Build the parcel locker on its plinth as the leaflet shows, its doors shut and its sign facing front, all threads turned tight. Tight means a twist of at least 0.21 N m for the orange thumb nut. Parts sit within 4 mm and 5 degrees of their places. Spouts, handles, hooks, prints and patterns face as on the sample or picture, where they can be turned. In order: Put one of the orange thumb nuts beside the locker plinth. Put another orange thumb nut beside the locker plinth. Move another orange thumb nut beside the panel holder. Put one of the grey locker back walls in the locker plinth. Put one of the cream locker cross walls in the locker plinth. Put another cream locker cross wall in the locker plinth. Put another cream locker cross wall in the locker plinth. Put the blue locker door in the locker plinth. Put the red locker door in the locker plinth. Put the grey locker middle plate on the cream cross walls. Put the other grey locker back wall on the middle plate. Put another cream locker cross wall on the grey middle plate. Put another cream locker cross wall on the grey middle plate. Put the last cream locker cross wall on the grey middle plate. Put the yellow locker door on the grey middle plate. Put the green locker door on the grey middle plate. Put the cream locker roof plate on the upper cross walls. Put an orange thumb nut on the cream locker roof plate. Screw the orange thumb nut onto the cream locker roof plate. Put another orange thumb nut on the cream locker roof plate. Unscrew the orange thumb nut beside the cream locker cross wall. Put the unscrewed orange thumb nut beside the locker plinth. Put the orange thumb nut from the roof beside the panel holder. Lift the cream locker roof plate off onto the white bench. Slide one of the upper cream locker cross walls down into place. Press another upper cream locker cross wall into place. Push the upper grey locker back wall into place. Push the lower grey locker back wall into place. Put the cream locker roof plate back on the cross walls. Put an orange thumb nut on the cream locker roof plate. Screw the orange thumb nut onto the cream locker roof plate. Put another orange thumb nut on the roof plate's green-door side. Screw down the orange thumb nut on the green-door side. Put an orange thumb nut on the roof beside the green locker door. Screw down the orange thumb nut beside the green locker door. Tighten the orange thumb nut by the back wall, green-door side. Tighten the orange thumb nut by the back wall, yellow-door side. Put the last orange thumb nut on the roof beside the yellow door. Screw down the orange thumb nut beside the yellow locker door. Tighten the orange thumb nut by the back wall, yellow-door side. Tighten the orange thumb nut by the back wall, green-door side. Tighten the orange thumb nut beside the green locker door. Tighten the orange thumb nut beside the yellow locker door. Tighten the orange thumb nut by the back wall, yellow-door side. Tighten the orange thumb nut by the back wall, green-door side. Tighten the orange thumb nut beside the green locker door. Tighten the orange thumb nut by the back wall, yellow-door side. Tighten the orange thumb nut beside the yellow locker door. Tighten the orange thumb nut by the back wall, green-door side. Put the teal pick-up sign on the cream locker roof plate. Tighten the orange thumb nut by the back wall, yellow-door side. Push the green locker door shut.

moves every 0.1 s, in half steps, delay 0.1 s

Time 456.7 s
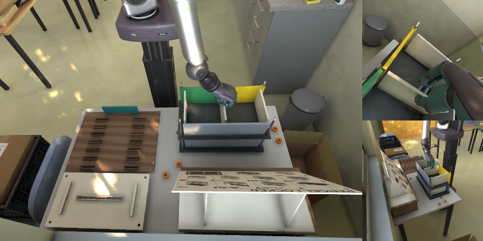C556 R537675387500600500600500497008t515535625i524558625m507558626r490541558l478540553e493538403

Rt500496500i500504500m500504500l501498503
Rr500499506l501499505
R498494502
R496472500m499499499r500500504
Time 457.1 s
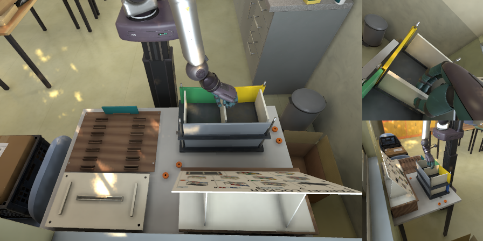C556 R537675387500600500600500497017t515531625i524563625m507563626r490540562l479539557e493538403

R494450496500504500500r500500502l500500502
R488442484500528500500r500500502
R482452470500554500500e496458536
R477470460500580500500e529470548
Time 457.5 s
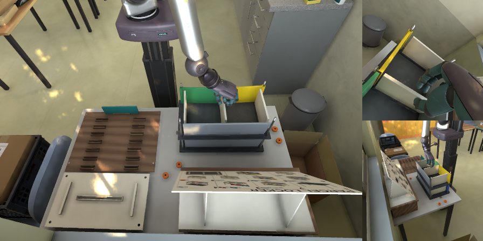C556 R536668386500600500599500489017t515531625i524563625m506562625r490540566l479539559e490532407

R477484454500592500500e561482561
R475494450500602500500e583494571
R473498448498606500500
R469500444498610500500
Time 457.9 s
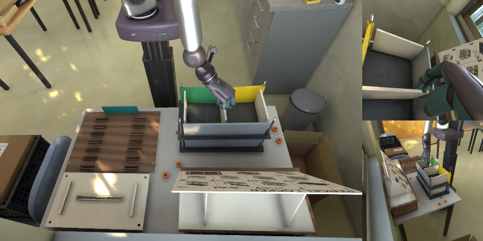C556 R533665378500600501580500440017t515531625i524563625m506562625r490540566l479539559e501530417

R469502444498610502500
R471504444498608502500
R473506450498602502500
R481508460498582500500
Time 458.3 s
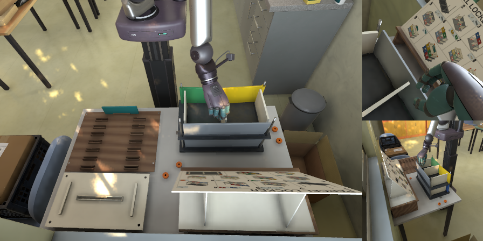C556 R527666368500600501529501404017t515531625i524563625m506562625r490540566l479539559e518535432

R488512472498556500500
R492512484498530500500
hold
hold
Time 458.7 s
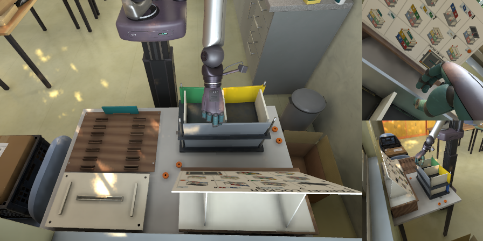C556 R526668363500600501498501400017t515531625i524563625m506562625r490540566l479539559e526542439

hold
hold
R498514500
R498528498
